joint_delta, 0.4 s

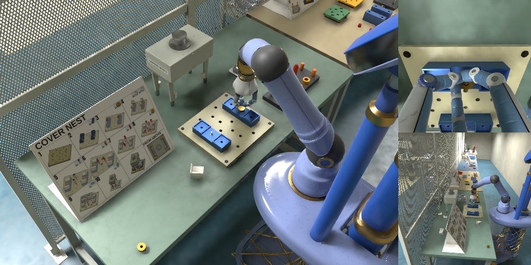R joints -33 34 -60 117 39 51 162, 446 -104 57, 0 0 -100, -86 50 0, 3, tips 0 -7 142, 5 -4 140, -9 -12 138. Torso joints 522. Base. Camera -165 778 1146, 45 -47 -76, -72 -69 0

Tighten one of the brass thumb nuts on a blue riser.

R491497501505499503503511t500492502i510507504m493506504 B500501501
